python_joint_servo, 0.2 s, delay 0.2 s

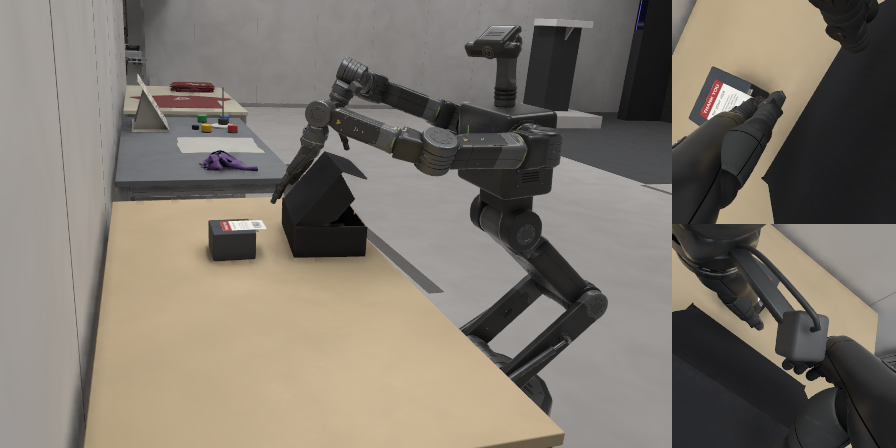R joints 114 16 -88 76 83 -90 65, 563 -29 257, -21 2 -98, 97 -9 -21, 93, tips 15 -7 124, 21 98 125, 4 103 125, -13 103 122, -28 102 103. L joints 94 7 -64 42 69 -92 1, 635 86 159, -35 21 -92, -79 46 40, 30, tips 56 -104 74, 27 -143 97, 4 -154 102, -17 -145 97, -40 -123 85. Torso joints 234. Base. Camera 1076 1607 594, -30 -90 -31, -95 30 5
right.servo_j([1.983, 0.272, -1.536, 1.330, 1.441, -1.578, 1.139])
right.gripper.move(0.093)
right.move_thumb(0.015, -0.007, 0.124)
right.move_index(0.021, 0.098, 0.125)
right.move_middle(0.004, 0.103, 0.125)
right.move_ring(-0.013, 0.103, 0.122)
right.move_little(-0.028, 0.102, 0.103)
left.servo_j([1.636, 0.125, -1.123, 0.735, 1.202, -1.606, 0.023])
left.gripper.move(0.030)
left.move_thumb(0.056, -0.104, 0.074)
left.move_index(0.027, -0.143, 0.097)
left.move_middle(0.004, -0.154, 0.102)
left.move_ring(-0.017, -0.145, 0.097)
left.move_little(-0.040, -0.123, 0.085)
torso.move(0.234)
base.move(0.000, 0.000, 0.000)

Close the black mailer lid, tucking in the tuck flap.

right.servo_j([1.942, 0.246, -1.555, 1.426, 1.396, -1.562, 1.284])
right.gripper.move(0.077)
right.move_thumb(0.015, 0.002, 0.124)
right.move_index(0.021, 0.093, 0.125)
right.move_middle(0.003, 0.095, 0.125)
right.move_ring(-0.013, 0.093, 0.122)
right.move_little(-0.028, 0.094, 0.107)
left.servo_j([1.625, 0.138, -1.123, 0.770, 1.201, -1.609, 0.040])
left.move_thumb(0.056, -0.103, 0.075)
left.move_middle(0.004, -0.153, 0.102)
left.move_ring(-0.018, -0.144, 0.098)
left.move_little(-0.040, -0.123, 0.084)
